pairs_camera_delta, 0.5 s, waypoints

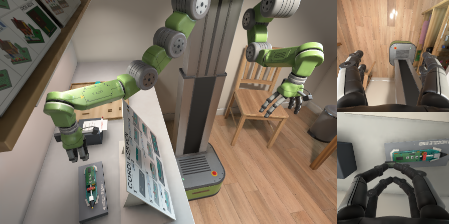R -344 173 742, -5 77 64, 31 62 -72, 10, tips 19 -17 147, 18 9 147, -18 6 147, -18 -6 147. L 487 -5 832, -5 77 63, -97 10 -20, 126, tips 18 74 147, 18 -74 147, -18 -74 147, -18 74 147. Base. Camera 734, 5 -77 -63

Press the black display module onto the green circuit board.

R: position x=+8 y=+49 z=+6 rotation rx=-0.8 ry=-2.3 rz=-1.4 grip=-9 thumb thumb_x=+0 thumb_y=+7 thumb_z=-3 index index_x=+0 index_y=-9 index_z=-4 middle middle_x=+0 middle_y=-10 middle_z=-5 ring ring_x=+0 ring_y=+10 ring_z=-5 | L: position x=+0 y=+0 z=+0 | base forward=+0 left=+0 turn_left=+0.0
